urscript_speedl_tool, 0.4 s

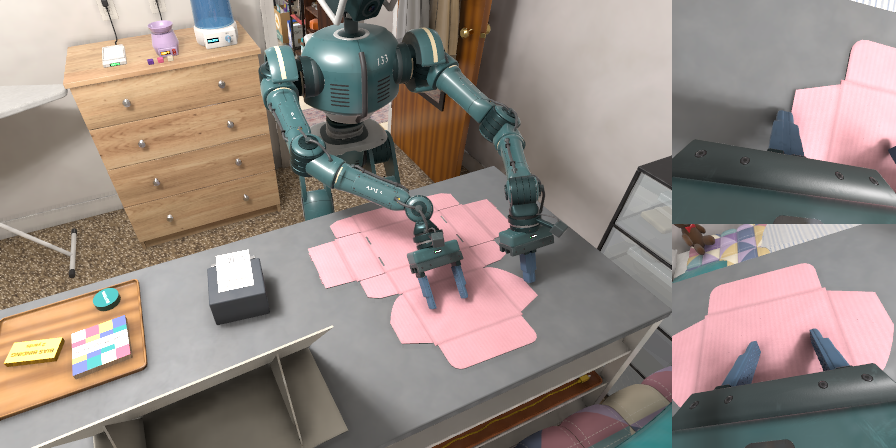R 223 787 628, 26 67 -69, -94 0 -35, 70. L 423 788 687, 16 89 -42, -94 1 -34, 0. Base. Camera 805, -2 66 75, 100 3 0

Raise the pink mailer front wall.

speedl(in_tool([0.000, 0.000, 0.000, 0.00, 0.00, 0.00]), a=5) # right
rq_move(93) # right
speedl(in_tool([0.026, 0.028, -0.054, 0.00, 0.00, 0.00]), a=5) # left
rq_move(255) # left
set_base([0.000, 0.000, 0.000])
